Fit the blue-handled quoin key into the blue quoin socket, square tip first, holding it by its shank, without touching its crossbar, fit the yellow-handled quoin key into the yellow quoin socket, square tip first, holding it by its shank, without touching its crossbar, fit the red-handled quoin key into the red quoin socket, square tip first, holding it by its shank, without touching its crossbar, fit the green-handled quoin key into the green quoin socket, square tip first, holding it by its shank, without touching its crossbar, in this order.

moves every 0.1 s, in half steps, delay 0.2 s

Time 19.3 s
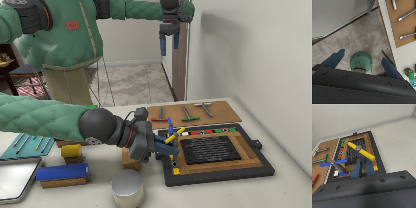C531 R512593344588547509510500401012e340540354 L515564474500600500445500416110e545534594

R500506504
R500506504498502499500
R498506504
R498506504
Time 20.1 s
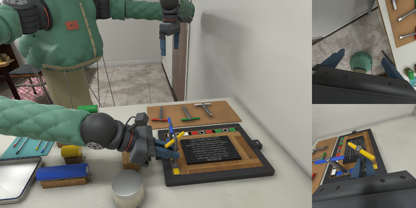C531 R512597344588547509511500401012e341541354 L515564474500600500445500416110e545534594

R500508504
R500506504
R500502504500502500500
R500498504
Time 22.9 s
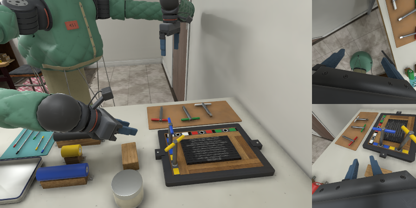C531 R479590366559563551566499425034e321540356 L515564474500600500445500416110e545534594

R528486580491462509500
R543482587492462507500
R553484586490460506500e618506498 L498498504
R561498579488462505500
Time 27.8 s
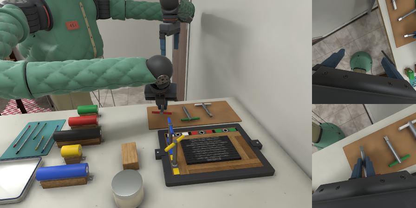C531 R504599409505592538599500487012e379537358 L515564474500600500445500416110e545534594

R521472481462508508500e556456513
R523472478462508508500e557460516
R526472475462508508500e564460520
R529472470462510508500
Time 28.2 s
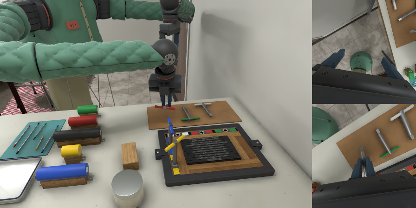C531 R509595405502599514598500481012e387528359 L515564474500600500445500416110e545534594

R534472468462510508500
R542466463462510508500
R547470461463508510500
R552470455463510510500
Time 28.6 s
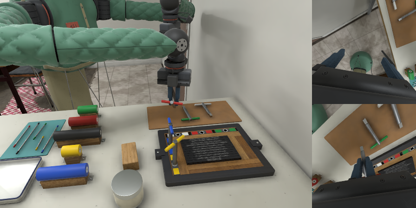C531 R516590398497599488596500474012e398519364 L515564474500600500445500416110e545534594

R555478454462510512500
R552484455462510512500
R545494460464508513500
R539498464464508513500 L497496501
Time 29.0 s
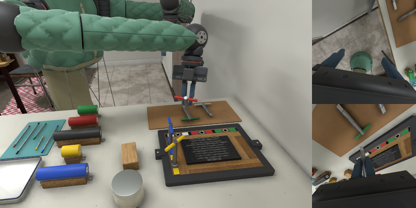C531 R527586388487592464594500467012e414513372 L515564474500600500445500416110e545534594

R529504470464508513500
R522508475464508513500
R517512480466508514500
R513514484470508514500
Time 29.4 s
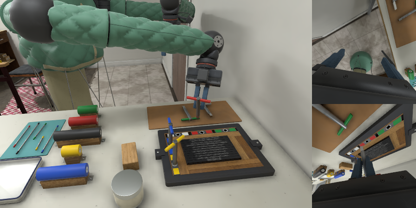C531 R534586382478581446592500462012e424511379 L515564475500600500445500416110e545534594

R508514488474508511500
R503514490479506510500
R501516494486504506500
R499516497491502504500
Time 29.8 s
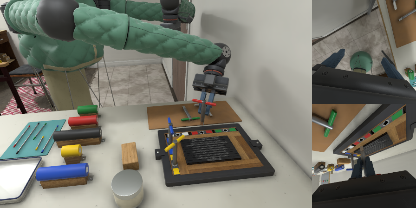C531 R537590379467565431590500456012e437513389 L516564475500600500445500416110e545534594

R497510501
R497502501
hold
hold
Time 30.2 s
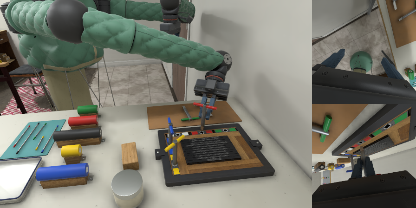C531 R537592378465561429590500455012e439514391 L515564475500600500445500416110e545534594

hold
hold
R496498498
R495498497
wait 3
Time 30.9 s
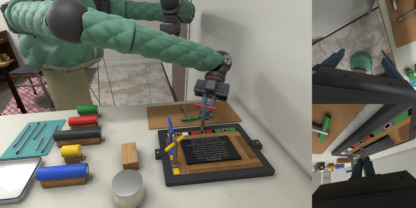C531 R537593378465561429590500455012e439514391 L515564475500600500445500416110e545534594

R497500501
R499504502500504500500
R499508502
R497508501500504500500
R496508500
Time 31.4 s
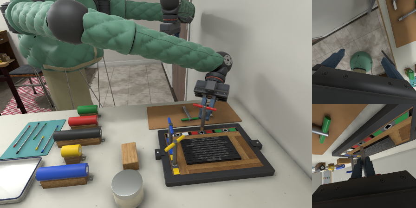C531 R537594378464561430589500454012e440515392 L515564475500600500445500416110e545534594

R496508500
R496508500500498500500
R496506500500494500500
R497506501
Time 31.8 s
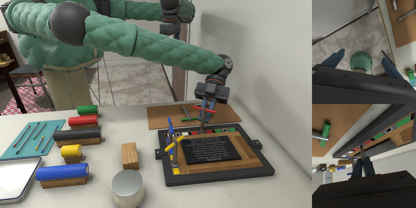C531 R537596378463561430588500453012e440517392 L515564475500600500445500416110e545534594

R496510500
R496512500500502500500
R496508500
R496506500
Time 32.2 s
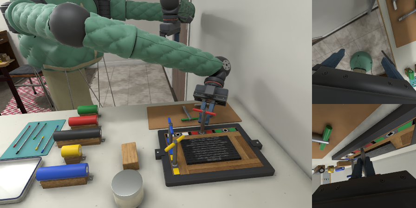C531 R537599378465561429589500455012e440518392 L515564475500600500445500416110e545534594

hold
hold
hold
R497496501500500500500
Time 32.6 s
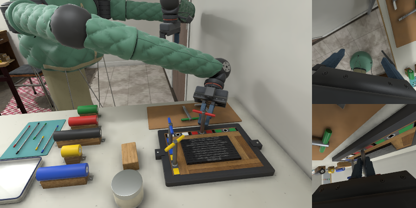C531 R537599378465561429589499455012e440518392 L515564475500600500445500416110e545534594

hold
hold
R496496498
R496498498500500500522
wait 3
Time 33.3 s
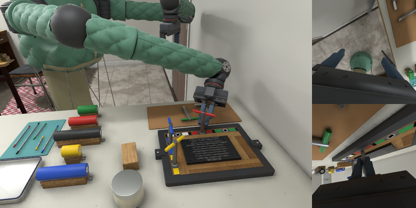C531 R537599378465561429589499455029e440518392 L515564475500600500445500416110e545534594

R497496501
R502490510
R507482522503500499500
R509478530509496496500
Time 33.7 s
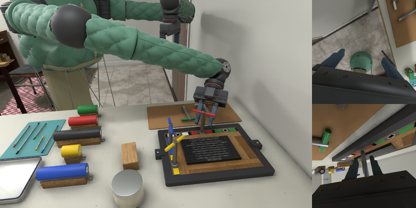C531 R537599378464561429589500455034e440518393 L515564475500600500445500416110e545534594

R509478530515492492500
R505484525524488488500
R498494521531486487500
R495498518534484486500
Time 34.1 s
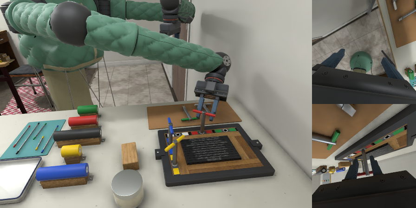C531 R539596384468566432590500457034e440516392 L515564475500600500445500416110e545534594

R495498518536482487500
R495498518535482489500
R494500520537482490500
R492500520537482490500
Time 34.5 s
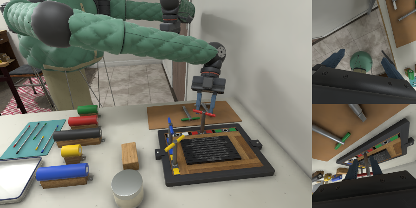C531 R539595388482582446595500468034e431516384 L515564475500600500445500416110e545534594

R490498520536484492500
R487500520538484492500
R487502520538482492500
R484502519537482494500
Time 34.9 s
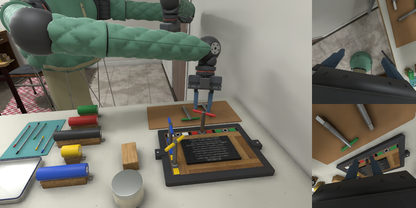C531 R538596393494595469598500481034e419520375 L515564475500600500445500416110e545534594

R484500523538482497500
R484500523538484497500
R484500523538484497500
R481502524538482500500
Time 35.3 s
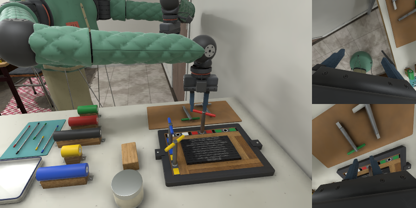C531 R535596397500600495600500494034e411526370 L515564474500600500445500416110e545534594

R481502524538482501500
R481502524537482503500
R484500523537484503500
R487500520532486503500
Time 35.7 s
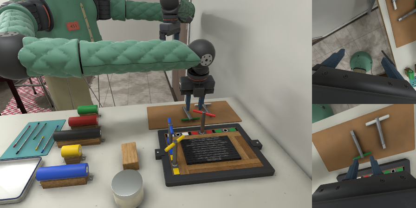C531 R532597401499598521600500506034e407533368 L515564474500600500445500416110e545534594

R489498517528488503500
R494496512519490503500
R494498508512494502500
R497498505506496501500
